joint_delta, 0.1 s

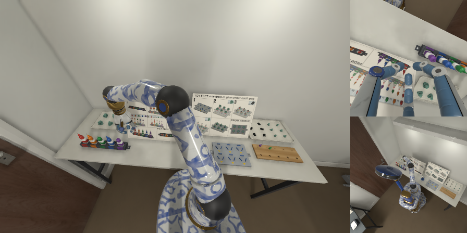R joints -19 37 29 79 -17 68 -16, 480 323 951, -2 1 -100, 42 91 0, 21, tips 0 -19 147, 16 9 147, -16 9 146. Torso joints 483. Base. Camera 18 135 1508, 67 -14 -73, -20 -98 0

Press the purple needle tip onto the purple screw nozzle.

R570442508597519462444501t500500500i500500500m500500500 B500500500
